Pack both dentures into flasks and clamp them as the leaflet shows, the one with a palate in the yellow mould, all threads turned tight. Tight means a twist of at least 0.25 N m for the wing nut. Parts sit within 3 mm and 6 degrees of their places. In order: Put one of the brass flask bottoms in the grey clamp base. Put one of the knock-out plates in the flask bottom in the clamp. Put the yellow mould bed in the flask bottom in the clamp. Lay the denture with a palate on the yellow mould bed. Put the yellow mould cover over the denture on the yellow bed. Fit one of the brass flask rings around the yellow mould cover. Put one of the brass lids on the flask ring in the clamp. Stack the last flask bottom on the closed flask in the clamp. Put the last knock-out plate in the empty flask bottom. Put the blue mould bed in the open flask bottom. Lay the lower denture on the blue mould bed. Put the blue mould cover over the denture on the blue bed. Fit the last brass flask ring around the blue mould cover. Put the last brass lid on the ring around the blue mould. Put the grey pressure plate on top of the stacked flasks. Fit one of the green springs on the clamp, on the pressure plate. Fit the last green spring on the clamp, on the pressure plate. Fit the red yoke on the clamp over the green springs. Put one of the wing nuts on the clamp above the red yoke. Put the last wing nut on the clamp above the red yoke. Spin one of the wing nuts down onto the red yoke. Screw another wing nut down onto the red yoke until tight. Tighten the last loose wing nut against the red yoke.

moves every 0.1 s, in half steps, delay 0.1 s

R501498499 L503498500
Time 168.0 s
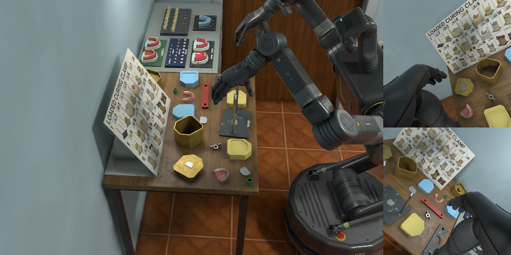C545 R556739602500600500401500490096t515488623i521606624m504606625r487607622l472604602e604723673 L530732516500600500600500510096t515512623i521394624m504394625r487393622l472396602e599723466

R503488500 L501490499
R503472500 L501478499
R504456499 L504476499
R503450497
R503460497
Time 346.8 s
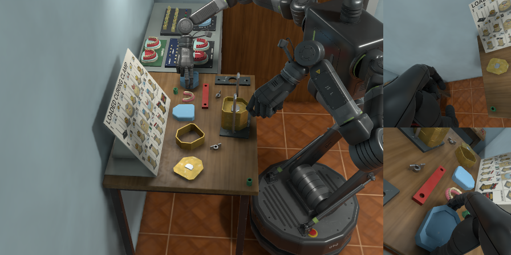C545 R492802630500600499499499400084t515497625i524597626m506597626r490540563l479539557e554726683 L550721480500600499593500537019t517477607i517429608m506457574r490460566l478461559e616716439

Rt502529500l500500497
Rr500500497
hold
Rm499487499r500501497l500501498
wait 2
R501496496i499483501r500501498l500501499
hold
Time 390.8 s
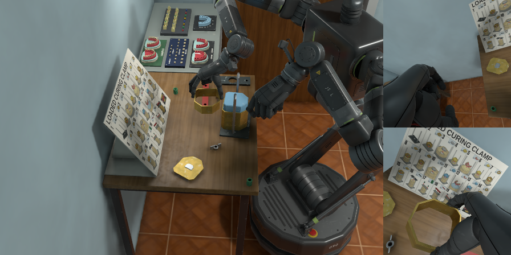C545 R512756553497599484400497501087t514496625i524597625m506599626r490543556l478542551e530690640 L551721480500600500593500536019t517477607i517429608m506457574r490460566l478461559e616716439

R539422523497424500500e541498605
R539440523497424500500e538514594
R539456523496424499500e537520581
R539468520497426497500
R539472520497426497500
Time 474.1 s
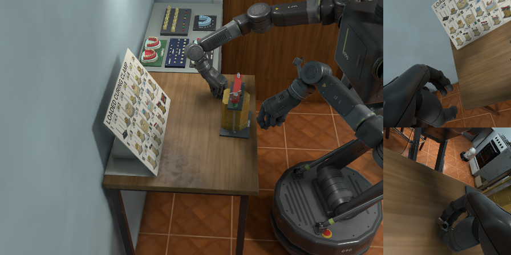C545 R523805604500600499588500453012t515533623i524559626m506560625r490540560l479541554e566735639 L561746497499600500599501515028t515474624i524432625m506432625r490459566l478461559e629711436

R503492500
R503482500500502500500r500501498l500501498
R503470500
R506450494500508500500
R510428487500516500500t500512496r499501499e504460538
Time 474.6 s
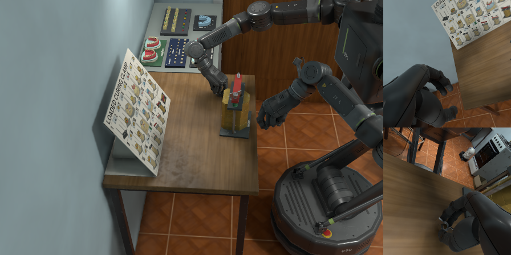C545 R523800603500600499587499451012t515533623i524559626m506560625r490541557l478541551e566733642 L561746497499600500599501515028t515474624i524432625m506432625r490459566l478461559e629711436

R514408480500528500500
R522392473500536500500
R524382468500542500500
R526380466500546500500e519446554
R527380462499548499500e521444547
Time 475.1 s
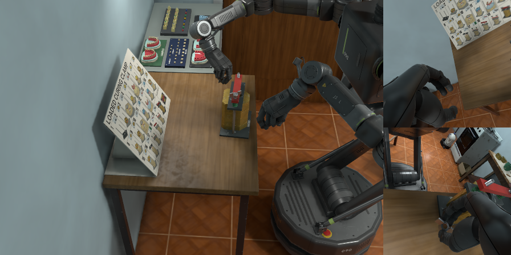C545 R528774597499600500568500427012t515533623i524559626m506560625r490542556l478542551e570720656 L561746497499600500599501515028t515474624i524432625m506432625r490459566l478461559e629711436

R529382461499552499500e522446543
R532392455499558499500e525448540
R539410448499566499500
R540438444500570500500
R537466447500568500500
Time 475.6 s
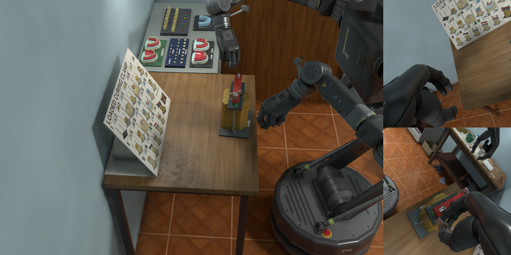C545 R536750585500600500523500403012t515533623i524559626m506560625r490542556l478542551e576708666 L561746497499600500599501515028t515474624i524432625m506432625r490459566l478461559e630711436

R530490457499556499500
R522512471499538499500
R514518483499522499500t500507498i499495498m500496498r500501499
R507512496
hold
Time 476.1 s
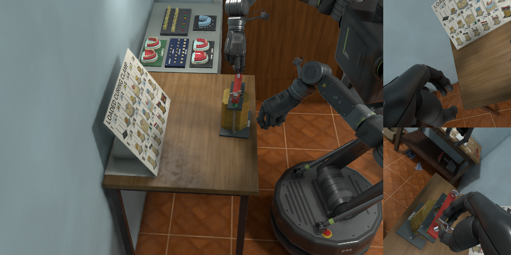C545 R541751577500600500493500400012t514532624i524559625m506560625r490543556l478542551e578705669 L561746497500600500599501515028t515474624i524432625m506432625r490459566l478461559e629711436

R501498501
hold
hold
R503502500
R503504500
R503508500501502501500
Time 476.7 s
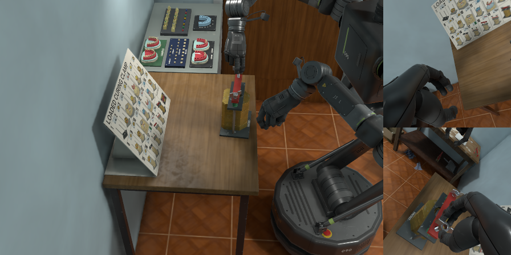C545 R541752577500600500493500400012t514532624i524559625m506560625r490543556l478542551e578706669 L561746497499600500599501515028t515474624i524432625m506432625r490459566l478461559e629711436

R503508500
R503508500500500500500
R503508500e500498500
R501508501
R501508501
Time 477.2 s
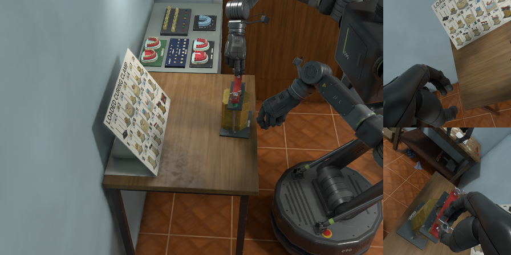C545 R541755577500600500492500400012t514532624i524559625m506560625r490543556l478542551e578706669 L561746497499600500599501515028t515474624i524432625m506432625r490459566l478461559e629711436

R501506501
R501506501
R503504500
hold
hold
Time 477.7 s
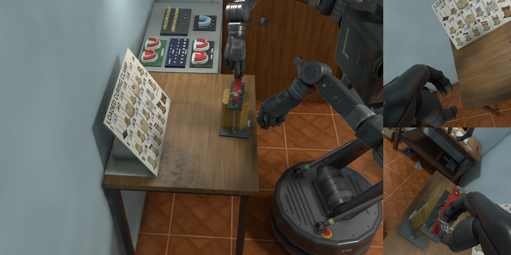C545 R541756577500600500492500400012t514532624i524559625m506560625r490543556l478542551e578707669 L561746497499600500599501515028t515474624i524432625m506432625r490459566l478461559e629711436

hold
Lt515495501i501488501m500495502r500500502
Lt540476492i502461497m500476504r500502515l501501506
Lt550456477i503439483m500442496r496477547l497493530
Lt535442461i501445476m499430482r493426548l487458544
Lt502441455i500466477m498445475r492396512l479424523
Lt487462470i500484485m498474483r496419485l484426495
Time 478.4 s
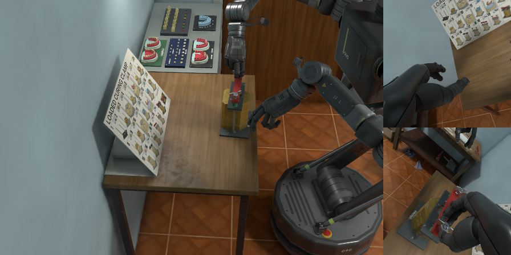C545 R541756577500600500492500400012t514532624i524559625m506560625r490543556l478542551e578707669 L561746497499600500599501515043t571424596i527368608m506366618r484415621l469440601e629711436

Lt490485489i500496496m499490491r500472487l493466490
Lt495500503i501503504m500503503r501499498l499492494
Lt496508511i501514513m500550521r502528516l500508506
Lt488515516i502520516m500598501r505578507l508542511
Lt480519515i502523515m501597459r507596468l517574488
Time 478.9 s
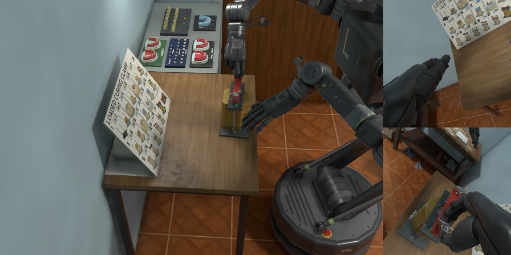C545 R541756577500600500492500400012t514532624i524559625m506560625r490543556l478542551e578707669 L561746497499600500599501515013t556403583i527368608m504380624r484378614l459390596e629711436

Lt480515509m502558442r505569443l517566459
Lt486509502i500510505m501515458r502523449l514532453
Lt494502498i500506502m500501484l505504472
Lt499503500m500500494r500499493
Rt501506499i499496499m500497499 Lm500499497r500499497l500499497
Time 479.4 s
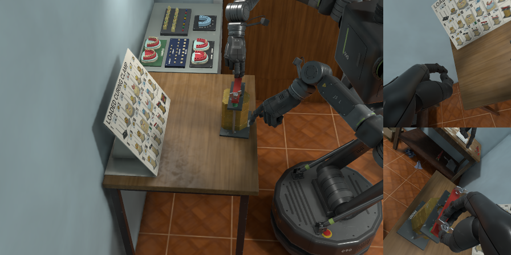C545 R541756577500600500492500400012t514532624i524559625m506560625r490543556l478542551e578707669 L561746497499600500599501515000t533420593i529390621m506460566r490463561l478463557e629711436

Rt500502500i500499500m500499500
Rt500499500i500501500m500501500 Lr500500499l500500499
Ri500501500m500501500 Lt499500500
Rt500498500i500502500m500502500
Rt500498500i500503500m500503500
Rt500495500i500507500m500507500r500499501l500499501
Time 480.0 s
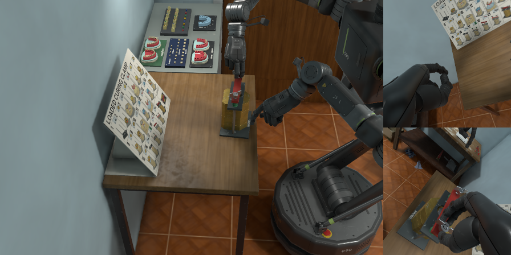C545 R541756577500600500492500400017t514530624i524561625m506562625r490543556l478542551e578707669 L561746497499600500599501515000t533422594i529391621m506459564r490462558l478462555e629711436

Rt501496500r500497503l500499504
Rt501498500i500505500r500498506l500499503
Rr500499504l501499506
R501492501r500500503l501499504 L500498506
R501466501r500500502l501499504 L495500532500508500500
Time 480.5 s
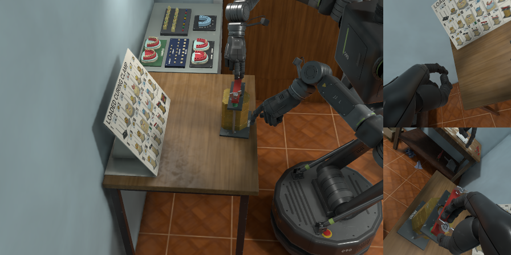C545 R541756577500600500492500400027t514526624i524568625m506568625r490540561l478540556e578707669 L561746497499600500599501515000t533422594i529391621m506459564r490462558l478462555e629711436

R501436504500504500500r500500502l500500502 L488502565500516500500
R504414513499518501500t501499500r500500502 L480504597500524500500
R505414526500534500500r500500502l500500501e529452524 L476506618500528500500
R508444540500554500500r500500502 L476506627500530500500
R509484547500568500500r500500502 L476506621500528500500e414494570
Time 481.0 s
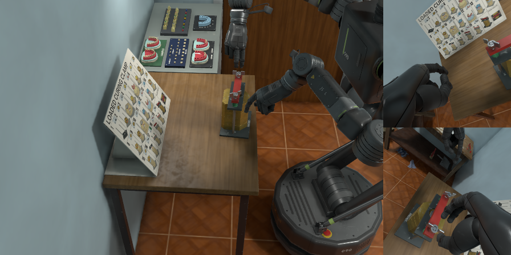C545 R541740580500600500476500403028t515525624i524568625m506569625r490540565l478539559e583698673 L556748517500600500600500498000t533422594i529391621m506459564r490462558l478462554e610711447

R509510550500574500500 L482514596500522500500e436502557
R509514550500576500500 L488522565501516501500e460508539
R509514550500576500500 L497538531
R509514547500576500500 L500546508
R509514547500574500500 L503536497
